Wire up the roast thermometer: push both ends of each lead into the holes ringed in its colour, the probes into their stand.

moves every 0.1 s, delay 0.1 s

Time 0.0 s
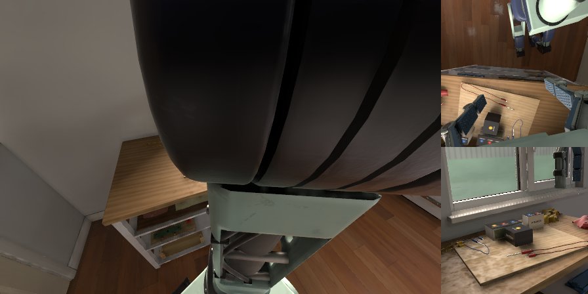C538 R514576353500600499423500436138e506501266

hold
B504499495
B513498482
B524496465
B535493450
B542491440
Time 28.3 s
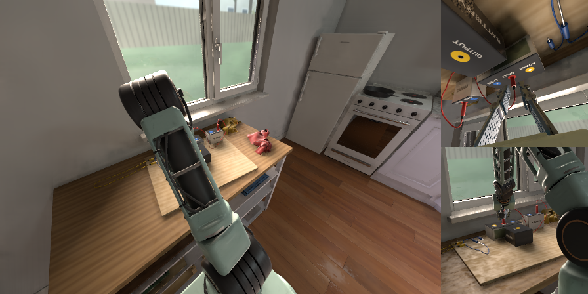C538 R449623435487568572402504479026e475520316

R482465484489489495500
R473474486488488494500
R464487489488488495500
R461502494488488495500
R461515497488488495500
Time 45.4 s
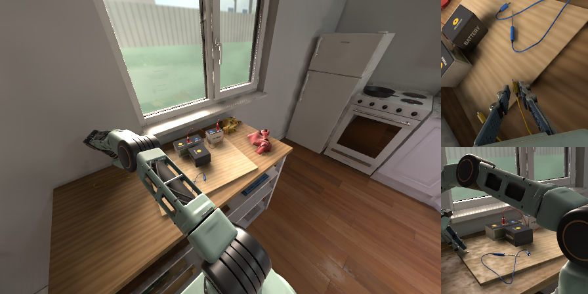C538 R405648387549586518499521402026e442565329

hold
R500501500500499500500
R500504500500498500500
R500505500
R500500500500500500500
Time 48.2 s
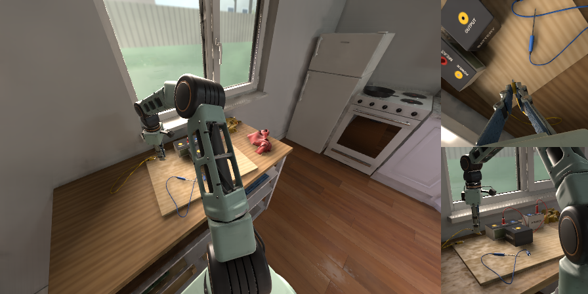C538 R426627397488599509507510401012e492527332

R529489515495495518500
R530490515495495518500e553508510
R531491515495495518500e552514511
R531493514495496517500e549519511
R530493514495496517500
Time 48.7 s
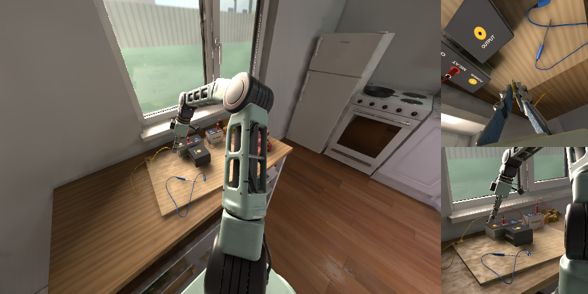C538 R442621404456590498513504401012e520532336

R531493515496496518500
R532495515496495518500
R532496515495495518500
R532498515495495518500
R531501515496496518500
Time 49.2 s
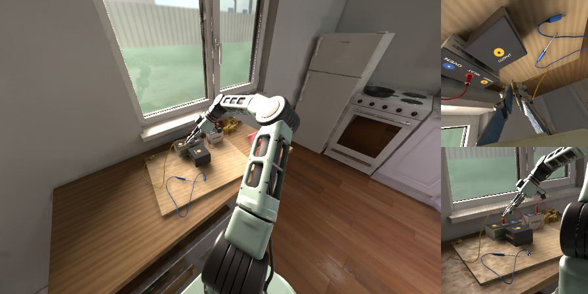C538 R460618412430570486521502402012e541550342

R530504514496496517500
R528511513496496515500
R524517511496497512500
R514519506498498507500
R504516502
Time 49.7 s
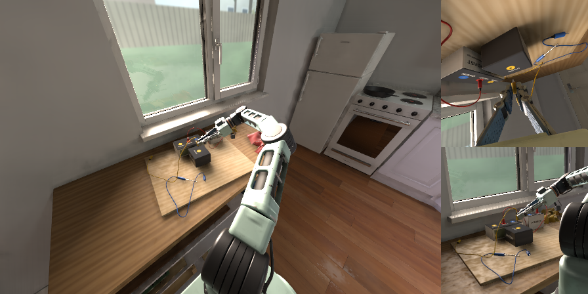C538 R473624418415549478526502404012e547572348

R500509500
R499503500
hold
hold
R500500500
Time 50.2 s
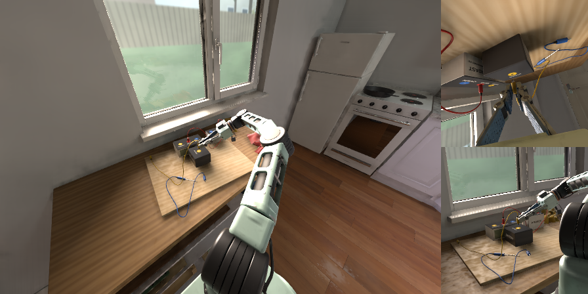C538 R473627418416549478526502404012e547573349

hold
hold
R499504499
R498508498
R499509498
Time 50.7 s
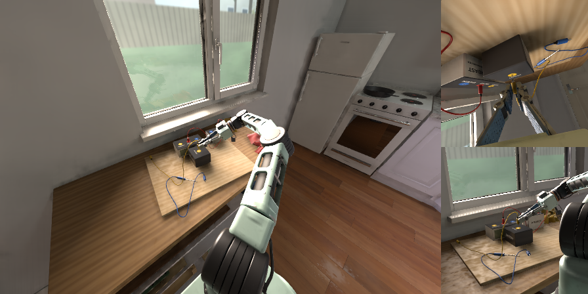C538 R472628418416549478526502404012e547574349

R500508499
R500508500
R500508500
R500506500500500499500
R500505500
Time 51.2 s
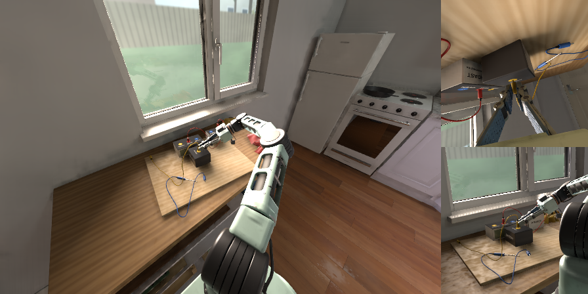C538 R472631418415549478526503404012e547575349

hold
hold
R500506499
R500509499499500498500
R500511499
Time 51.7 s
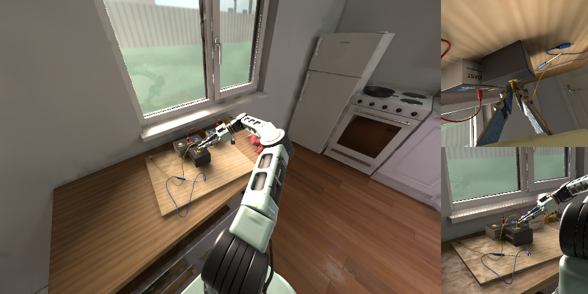C538 R472631418415549478526502403012e547576350

R500513499
hold
hold
hold
R500503500500500498500
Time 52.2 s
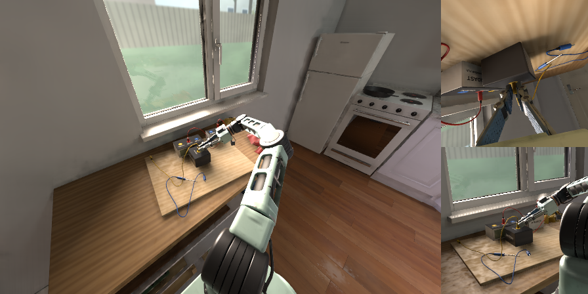C538 R472633418415549478526502403012e547576350

R500499500500500499500
R500498500501500500500
hold
hold
R500499500500500500514
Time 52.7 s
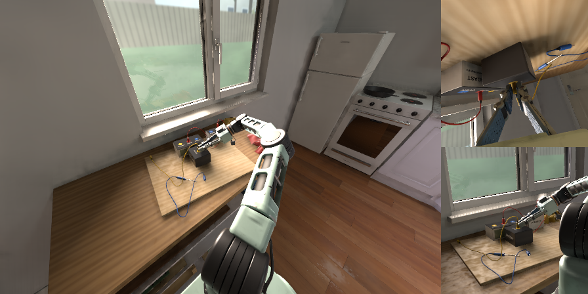C538 R472632417416549478526502403012e547575349

hold
hold
hold
hold
hold
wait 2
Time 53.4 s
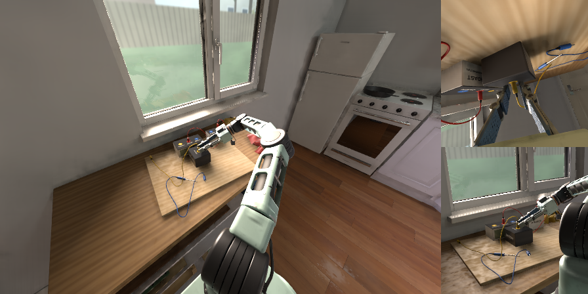C538 R472632418416549479526502403026e547575349

R503490501
R507480502500499500500
R508472502504497499500
R505470502508494497500
R503468501512491495500
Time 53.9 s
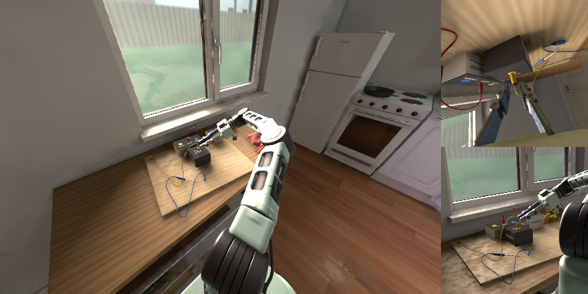C538 R475621419418552478530508405026e546570348

R499469500514490494500
R495469499515490495500
R491470497515489495500
R485473497515489494500
R481476497515490494500
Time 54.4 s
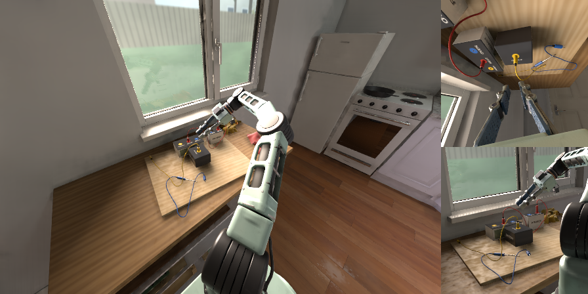C538 R472605418429567479550528418026e539556346

R478480495514490495500
R474482494515489495500
R471487494515489494500
R471490494515490494500e488483494
R470494494515490495500
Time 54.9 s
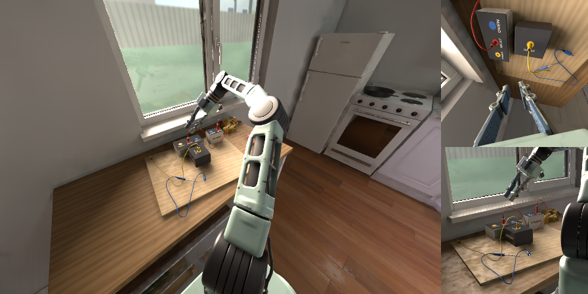C538 R458596415440579486569542440026e532545343

R470496494515490495500
R469499494515490495500
R468501493515490495500
R469503493515490495500
R469505494515490495500
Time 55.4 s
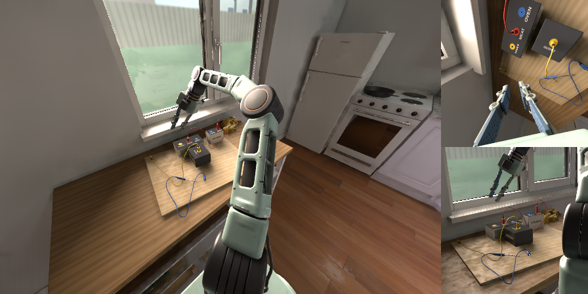C538 R441596412450587499582547468026e525536340

R470508494515490494500
R471510494515490494500
R471511494515490495500
R473513494515490495500
R473515494515490495500
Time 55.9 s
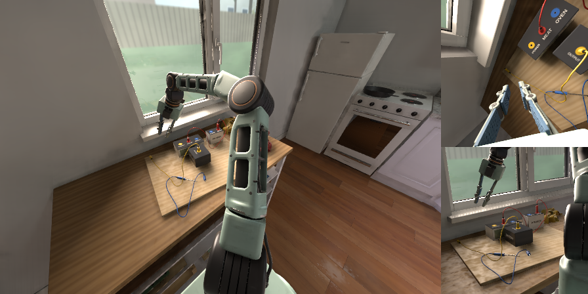C538 R425602409458590515591542498026e516531337

R473517494515490495500
R475519495515490495500
R476521495515490494500
R479522496515490494500
R482524497515490495500
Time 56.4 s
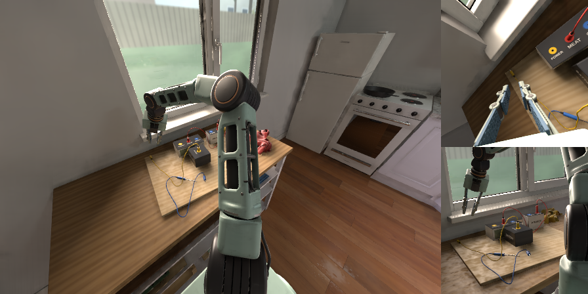C538 R411613406463587532592528527026e506528334

R485527498515490495500
R486528498515490495500
R489529498516490495500e474496493
R492530498515490494500e471496491
R496526499513491495500e470496489
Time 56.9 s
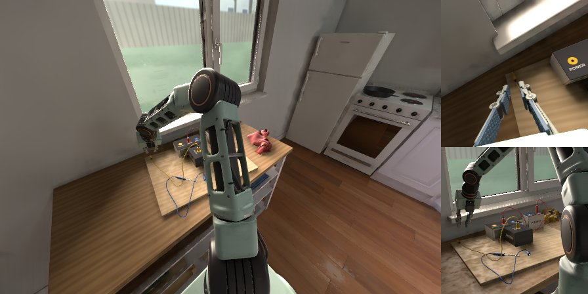C538 R404629405464579549586508550026e492526331

R498520500510493497500
R500511500506496498500
R500504500
hold
hold
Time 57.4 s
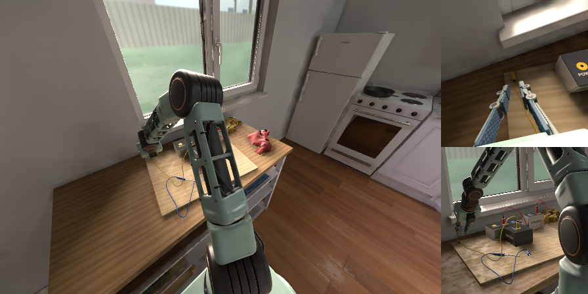C538 R403634405463576554582500557026e485525328

R494502510
R486504520
R482509525499499500500
R482514525
R486521521500499501500
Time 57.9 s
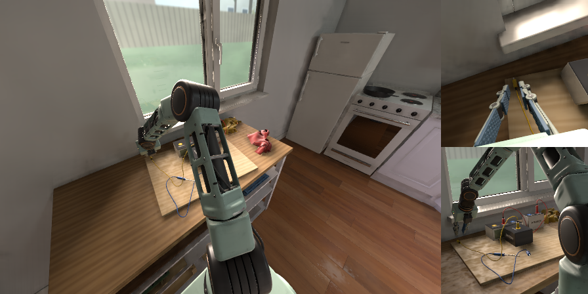C538 R397638415463576553582500557026e483535337

R490525513501499501500
R495522507501499500500
R498516502
R500508501
R500503499
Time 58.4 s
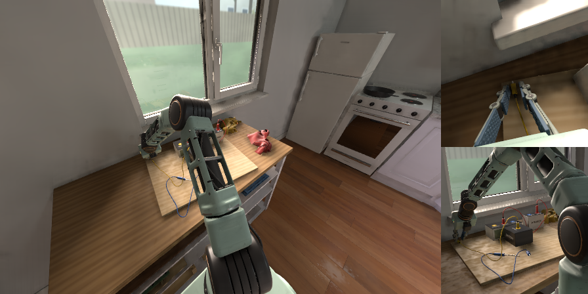C538 R394648418462576553581500559026e478542341

hold
hold
hold
R499502500500501500500
R499504500500502501500
R499505500
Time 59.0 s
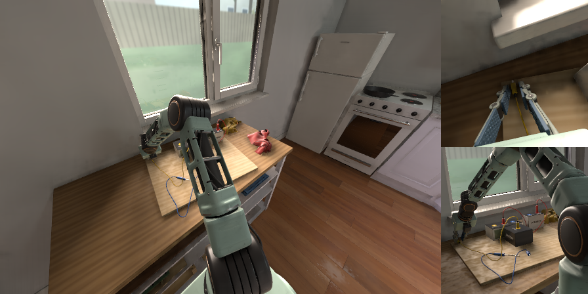C538 R394649418462576553582500558026e477542340

R499505500
R500505500
R500500500
hold
hold
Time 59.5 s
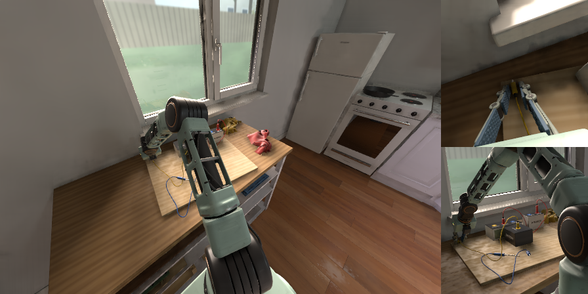C538 R394650418462576554582501557026e476543340

hold
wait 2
R500501500500500500474
R500502500
hold
hold
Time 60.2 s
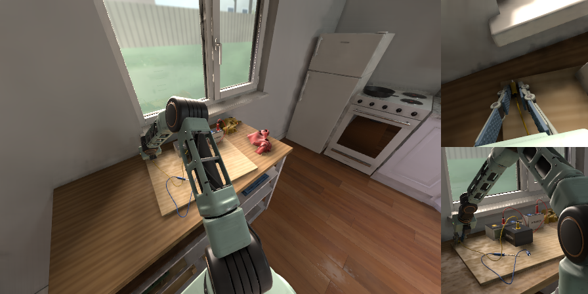C538 R394650419462575554582500557013e476543340

hold
hold
hold
R500495499497504502500
R501488500494508505500
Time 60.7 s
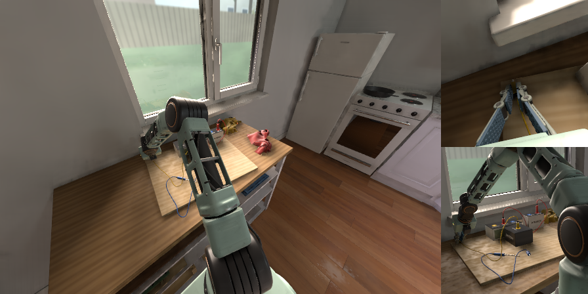C538 R394650418462576553583503555012e476543340

R503484502492511507500
R504485501490512509500
R504485501490513510500
R506485502490513509500
R506486503490513509500
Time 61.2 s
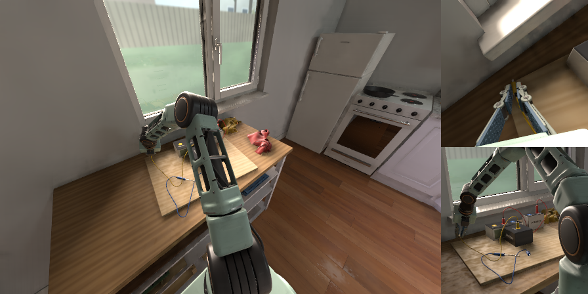C538 R396641419462579549592524532012e484540342

R507488503490513509500
R508488502489513509500
R509488503489513509500
R509488504490513509500
R510489504490513509500
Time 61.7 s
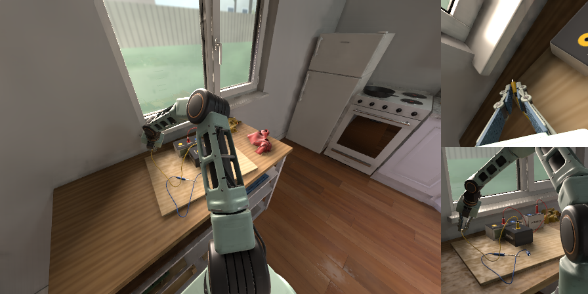C538 R400635420460581543590544502012e492540343

R510489503490513510500
R511490503490513510500
R511491504490513509500
R511491504490513509500
R512491504489513509500
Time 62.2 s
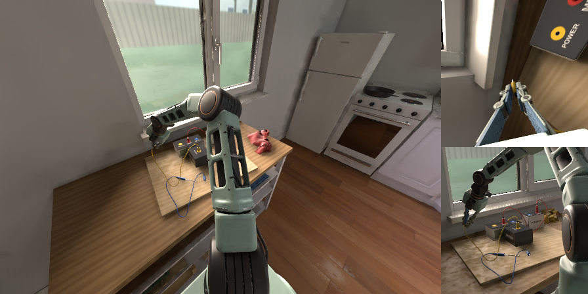C538 R406629422456581539577556471012e500539343

R512491504489513509500
R512492504490513509500
R512493504490513509500
R512493504490513509500
R513494505490513509500
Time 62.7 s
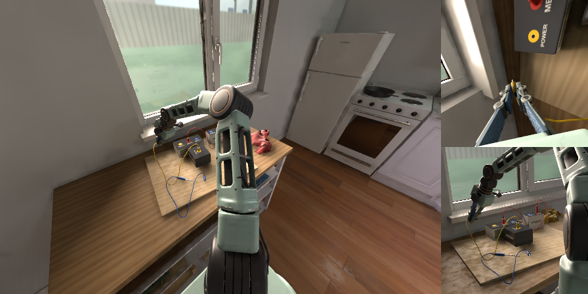C538 R413625424451580535556560442012e507538343

R513494505490513509500
R513493504490513509500
R514494505489513510500
R513494505489513510500
R513495505490513509500
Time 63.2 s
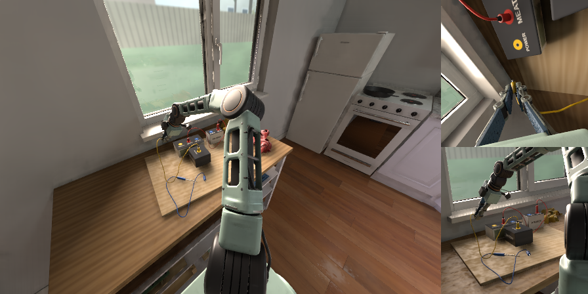C538 R420621427445577533528554420012e515539343

R513496504490513509500
R514496505490513509500
R514496505490513509500
R514497505490513509500
R514497505490513509500
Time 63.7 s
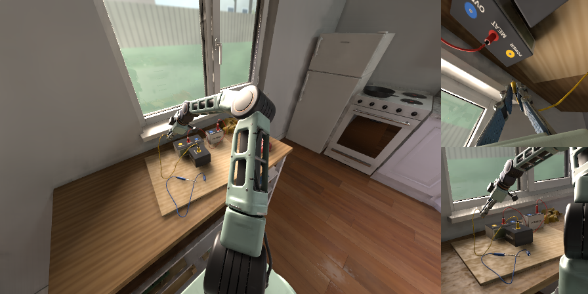C538 R428619429441573533497539408012e522539342

R514498505489513510500
R514499505489513510500
R515501505490513509500
R514502505490513509500
R514504505490514509500
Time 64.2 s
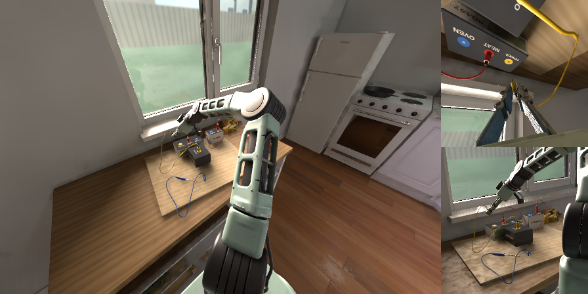C538 R435619432436569535468518407012e529540341

R513506505490513509500
R511510504491511508500
R507512503493509506500
R504515501
R502514500499502501500
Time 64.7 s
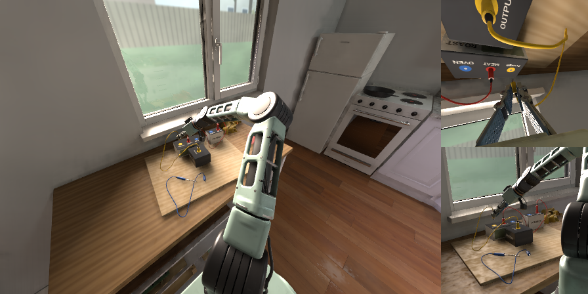C538 R440625434435566537450500413012e533543342

R501508500
hold
hold
R498505500
R496510499
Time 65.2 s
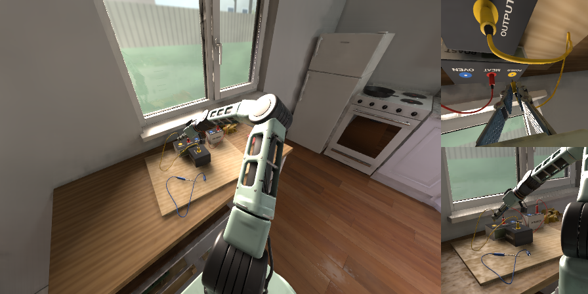C538 R440627434435566538450500413012e533545343

R497510500
R499508500
R501508499
R500508499499500499500
R500506499
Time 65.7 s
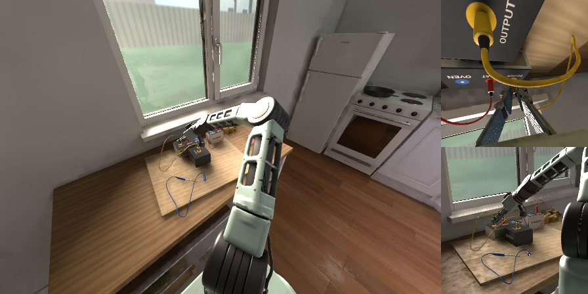C538 R439631434435565538450500414012e533547345

hold
R501505499
hold
hold
R500507499
R500510498
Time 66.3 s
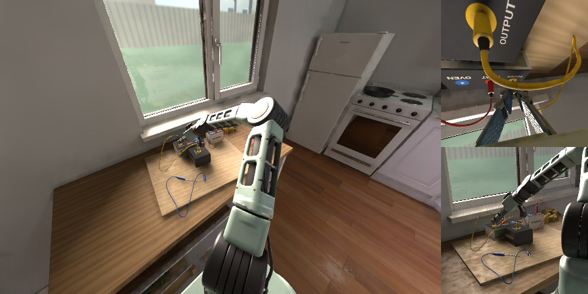C538 R439632434435566538450500414012e533547345

R500512498
R500514498498499498500
hold
hold
R499504499499500499500
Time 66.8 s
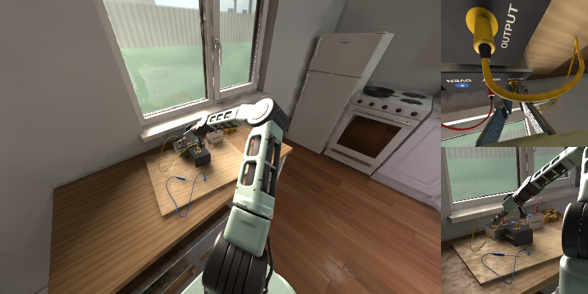C538 R439633434435565538450500413012e533548345

R499499500500500500500
R499498500
hold
hold
R499498500500500500514
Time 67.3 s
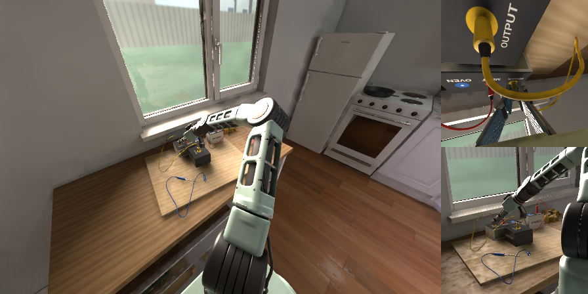C538 R439633433435566538450500414012e533548345

R499499500
hold
R501502500
hold
hold
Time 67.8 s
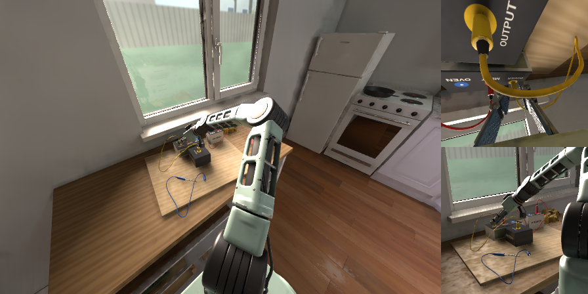C538 R439633434435566538450500414026e533548345

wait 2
R504491497
R508481493
R510476490498499495500
R510477488496498490510
R507478485494497487500
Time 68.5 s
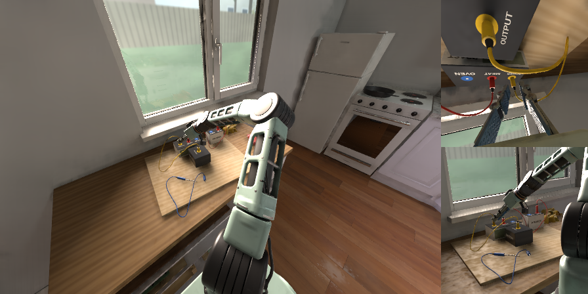C538 R442625430438569536451501413026e530538339

R507479482493497484500
R505481480493498483500
R503482477493498482500
R501486475493497482500e471485488
R499489473493497482500
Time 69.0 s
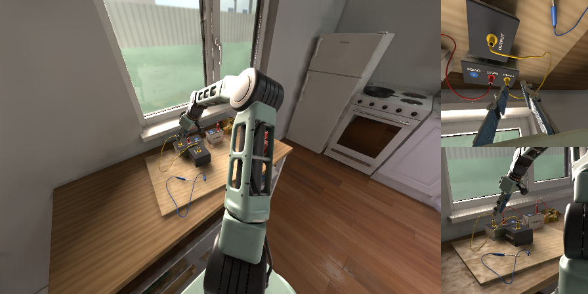C538 R446614420460588524455504411036e514524330

R498493472493498482500
R497495471493498482500
R495499471493498483500
R494503472493498483500
R493506472492497482500
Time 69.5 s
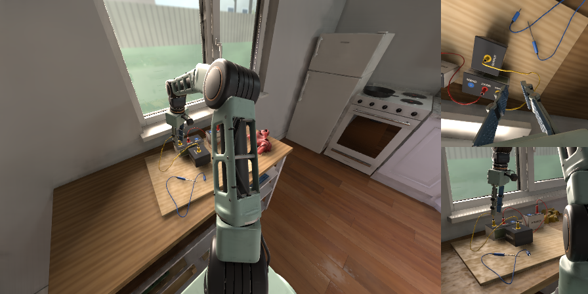C538 R444611404489599511460506408036e499522327

R493508473493497482500
R492512473493497483500
R492513474493498483500
R492516477493498483500
R492518478493497483500
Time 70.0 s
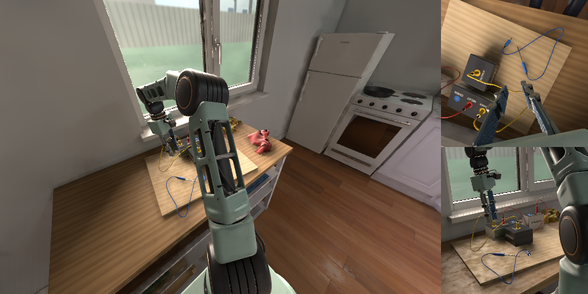C538 R440617390521598498467505406036e483528331

R493521480493497482500
R494522482493498482500
R495524486493498483500
R496525489493498484500
R498525493494498486500
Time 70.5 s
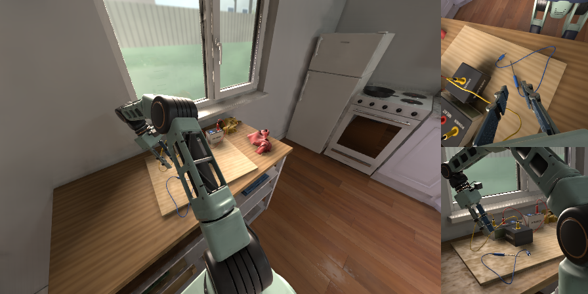C538 R437628381552585487472502404036e464546336

R499521496495498488500
R500511498497499493500
R500504499
hold
hold
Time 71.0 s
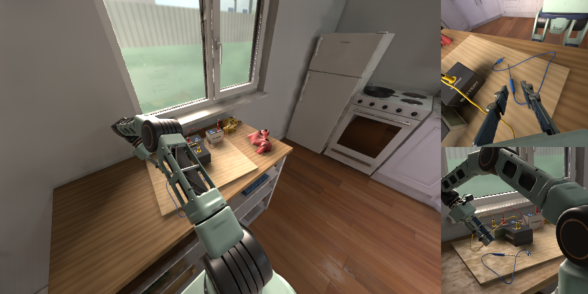C538 R436635379564575483474500403036e457556338

R510503501500500500490
R519506502
R521510502501501500500
R517514501
R512518500e509502507
